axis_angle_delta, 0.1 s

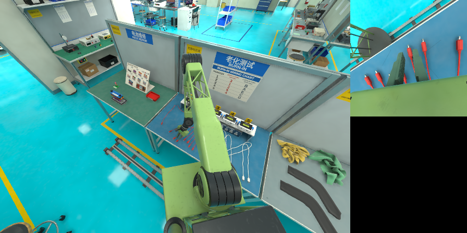R 537 64 44, -24 44 -87, 88 48 0, 21. Base. Head -10 52. Camera 14 182 1088, 61 -11 -79, -17 -99 0

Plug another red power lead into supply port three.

position: -0.3 0.5 -1.3; rotation: 0.00 0.00 1.00 0.7
base: 0.0 0.0 0.0
